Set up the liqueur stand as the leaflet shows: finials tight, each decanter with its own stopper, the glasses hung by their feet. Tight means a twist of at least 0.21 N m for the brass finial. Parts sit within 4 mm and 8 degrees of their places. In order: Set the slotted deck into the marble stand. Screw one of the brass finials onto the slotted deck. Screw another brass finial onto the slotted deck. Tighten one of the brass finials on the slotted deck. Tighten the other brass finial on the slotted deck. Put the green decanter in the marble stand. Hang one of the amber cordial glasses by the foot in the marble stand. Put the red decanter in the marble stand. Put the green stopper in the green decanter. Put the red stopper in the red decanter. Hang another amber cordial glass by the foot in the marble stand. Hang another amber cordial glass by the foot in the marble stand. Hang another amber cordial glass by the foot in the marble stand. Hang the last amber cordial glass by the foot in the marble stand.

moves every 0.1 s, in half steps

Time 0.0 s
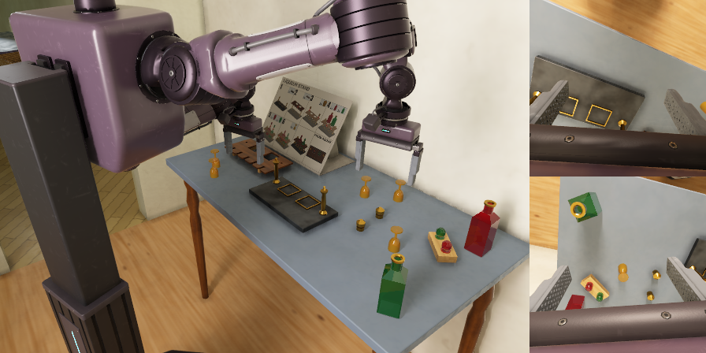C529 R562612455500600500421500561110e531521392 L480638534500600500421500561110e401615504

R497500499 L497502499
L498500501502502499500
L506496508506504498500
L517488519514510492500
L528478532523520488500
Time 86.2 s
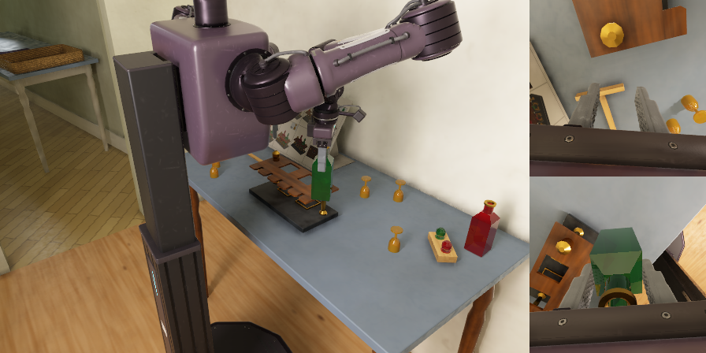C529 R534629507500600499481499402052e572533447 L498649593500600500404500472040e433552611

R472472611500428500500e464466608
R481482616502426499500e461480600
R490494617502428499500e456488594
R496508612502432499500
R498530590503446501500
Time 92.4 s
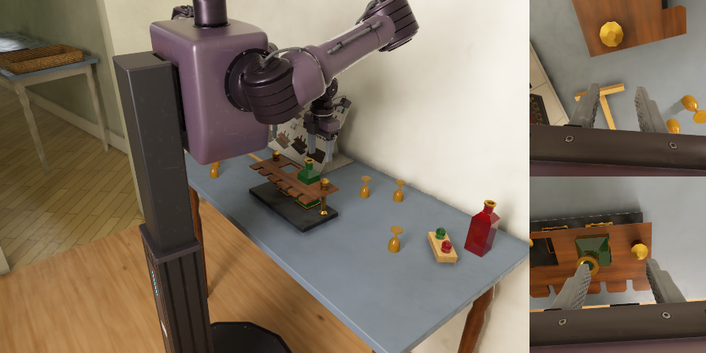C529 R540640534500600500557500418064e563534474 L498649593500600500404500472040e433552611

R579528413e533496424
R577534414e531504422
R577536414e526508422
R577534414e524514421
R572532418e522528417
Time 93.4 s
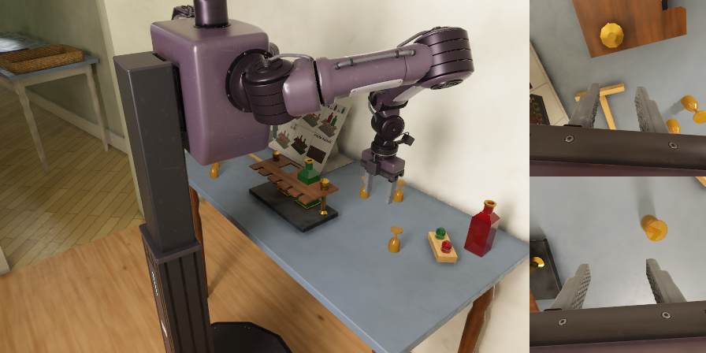C529 R574654498500600500558500418064e575543437 L498649593500600500404500472040e433552611

hold
hold
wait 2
R498500501
hold
hold
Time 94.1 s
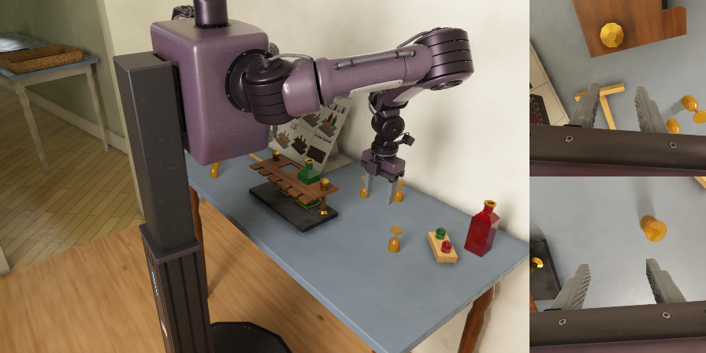C529 R574654498500600500558500418064e575544437 L498649593500600500404500472040e433552611

hold
B500499504
B500497515
B499495530
B499492544
B498490556
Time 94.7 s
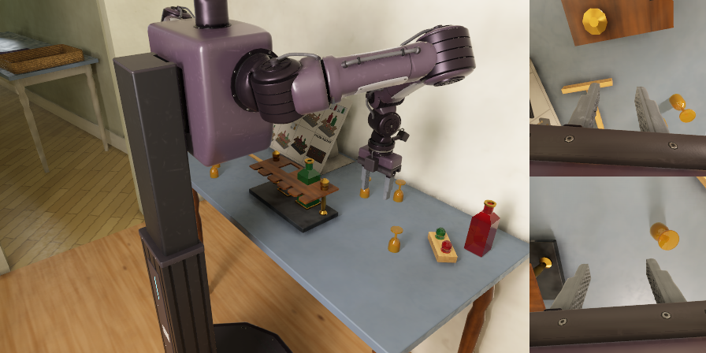C529 R573654506500600500564500423064e579544445 L489649594500600500407500464040e423552606

B498488564
B499488568
B499487570
R500502500 B498488569
B498488564
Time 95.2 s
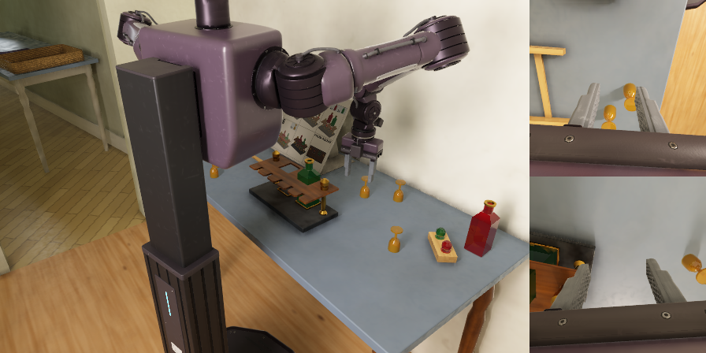C529 R566654527500600500580500440064e586544471 L465649593500600500418500443040e394552586

B499490556
B499492545
B499495532
B500497517
hold
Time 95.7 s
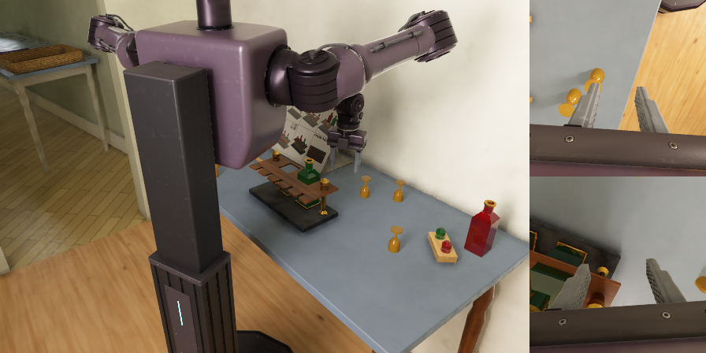C529 R558654541500600500590500456064e588544487 L446649588500600500429500430040e380552572

hold
hold
hold
hold
R520498485500504500500 L499510518500488500500
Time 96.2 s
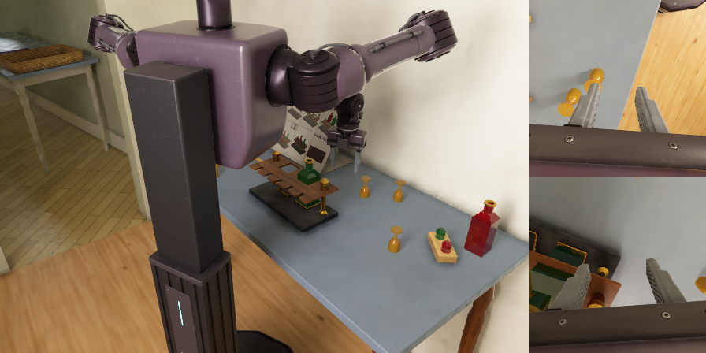C529 R558654541500600500590500456064e588544487 L446649588500600500429500430040e380552572

R545496468500506500503 L500520541500476500505
R571492451500510500500e536518418 L499528565500462500500
R590488439500514500500e536522399 L497536583500450500510
R601488430500514500500e526514394 L498542594500444500500e538518530
R605486429500514500504e518520395 L497546598503440501503
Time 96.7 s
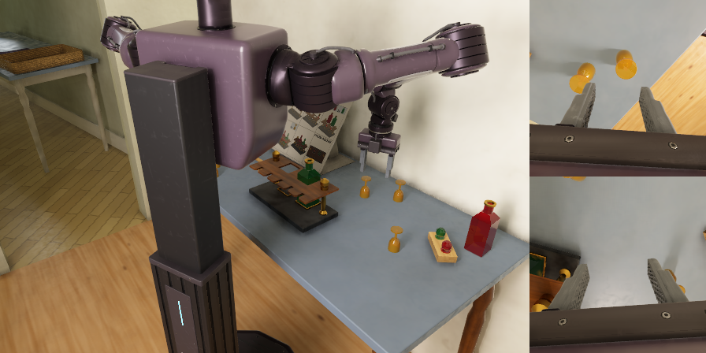C529 R581650526500600500584500445068e596547465 L445658610500600499467499406053e388554577

R606486426500516500500e508512399 L495548588503446501500
R608488425500518500500 L497546572502458499500
R607486428499516498500 L498542542502476499500
R606486426499516498503 L497534514502490499500
R606486426500516500500 L498518501
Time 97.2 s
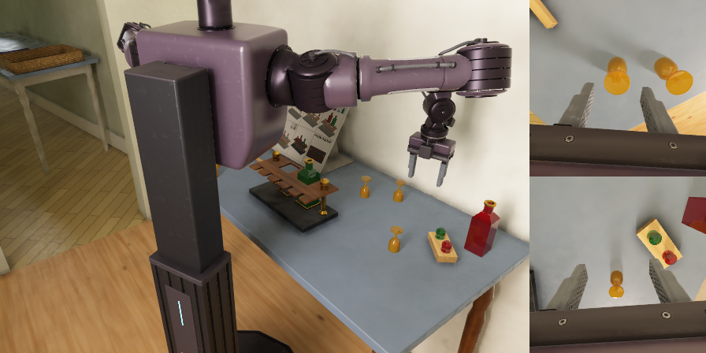C529 R611646506500600500574500433071e596550441 L445669624500600500494500400053e398559583

R607486428500516500500 L499506498
R609486427499516498500
R605488429499516498500e496498484
R596494434499514498500e499494498
R583502444499512498503
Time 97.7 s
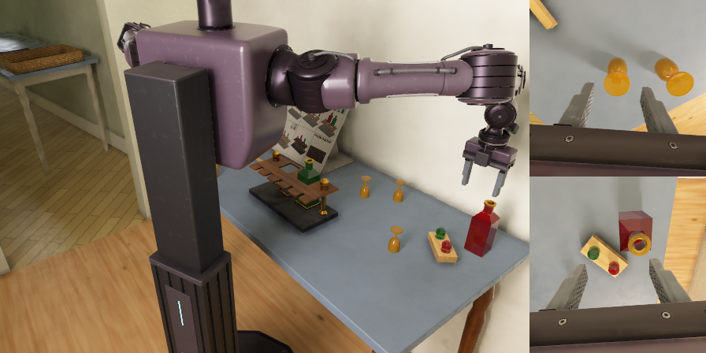C529 R640643487500600500564500423071e594551434 L445669624500600500493500400053e398560583

R553516465499508498500
R524528484
R506520493
hold
hold
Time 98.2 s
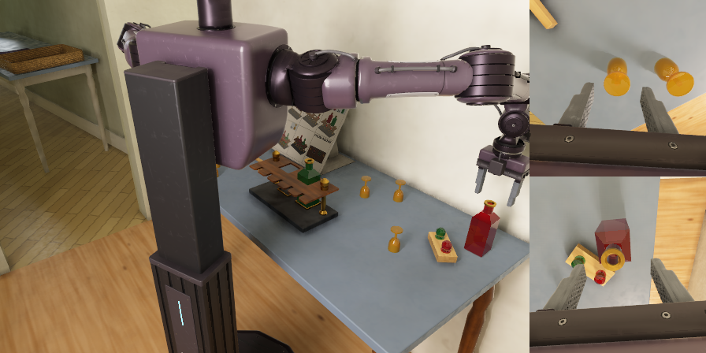C529 R646647484500600500562500421074e595552436 L445670624500600500493500400053e398560583

hold
R498502501500502500500
hold
hold
hold
